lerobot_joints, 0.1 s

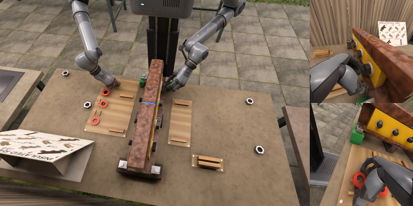R joints -23 56 -21 119 67 -57 -48, 279 -273 11, -21 -8 -98, 35 92 -15, 37, tips 17 10 114, 27 82 115, 6 44 75, -13 40 67. L joints -39 38 -36 134 4 -30 53, 306 83 113, 0 -61 -79, -100 0 -1, 34, tips 16 -21 123, 26 -72 124, 6 -72 125, -13 -40 66. Torso joints 773. Base. Camera 840 87 795, -51 -8 -86, -15 99 0
{"right_j1.pos": -23.1, "right_j2.pos": 56.3, "right_j3.pos": -21.5, "right_j4.pos": 119.0, "right_j5.pos": 67.2, "right_j6.pos": -56.7, "right_j7.pos": -47.6, "right_grip.pos": 38, "right_thumb_x.pos": 17.0, "right_thumb_y.pos": 9.8, "right_thumb_z.pos": 113.7, "right_index_x.pos": 27.0, "right_index_y.pos": 81.8, "right_index_z.pos": 114.9, "right_middle_x.pos": 5.6, "right_middle_y.pos": 43.8, "right_middle_z.pos": 75.3, "right_ring_x.pos": -13.1, "right_ring_y.pos": 40.4, "right_ring_z.pos": 66.6, "left_j1.pos": -38.6, "left_j2.pos": 38.4, "left_j3.pos": -36.2, "left_j4.pos": 134.3, "left_j5.pos": 4.3, "left_j6.pos": -29.7, "left_j7.pos": 52.7, "left_grip.pos": 35, "left_thumb_x.pos": 16.4, "left_thumb_y.pos": -21.2, "left_thumb_z.pos": 123.4, "left_index_x.pos": 25.8, "left_index_y.pos": -71.5, "left_index_z.pos": 124.5, "left_middle_x.pos": 5.6, "left_middle_y.pos": -71.8, "left_middle_z.pos": 124.7, "left_ring_x.pos": -13.1, "left_ring_y.pos": -40.2, "left_ring_z.pos": 66.4, "t1.pos": 772.7, "forward.pos": 0.0, "left.pos": 0.0, "turn_left.pos": 0.0}

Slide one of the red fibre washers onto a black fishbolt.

{"right_j1.pos": -22.9, "right_j2.pos": 56.0, "right_j3.pos": -21.8, "right_j4.pos": 118.3, "right_j5.pos": 67.1, "right_j6.pos": -56.5, "right_j7.pos": -48.0, "right_grip.pos": 31, "right_thumb_x.pos": 17.0, "right_thumb_y.pos": 14.8, "right_thumb_z.pos": 107.7, "right_index_x.pos": 27.1, "right_index_y.pos": 77.4, "right_index_z.pos": 109.4, "right_middle_x.pos": 5.6, "right_middle_y.pos": 43.8, "right_middle_z.pos": 75.4, "right_ring_x.pos": -13.2, "right_ring_y.pos": 40.4, "right_ring_z.pos": 66.7, "left_j1.pos": -38.2, "left_j2.pos": 38.3, "left_j3.pos": -36.6, "left_j4.pos": 134.2, "left_j5.pos": 4.3, "left_j6.pos": -30.0, "left_j7.pos": 52.6, "left_grip.pos": 37, "left_thumb_x.pos": 16.4, "left_thumb_y.pos": -21.3, "left_thumb_z.pos": 123.4, "left_index_x.pos": 25.8, "left_index_y.pos": -75.7, "left_index_z.pos": 125.5, "left_middle_x.pos": 5.6, "left_middle_y.pos": -72.7, "left_middle_z.pos": 124.6, "left_ring_x.pos": -13.2, "left_ring_y.pos": -40.2, "left_ring_z.pos": 66.5, "t1.pos": 772.5, "forward.pos": 0.0, "left.pos": 0.0, "turn_left.pos": 0.0}
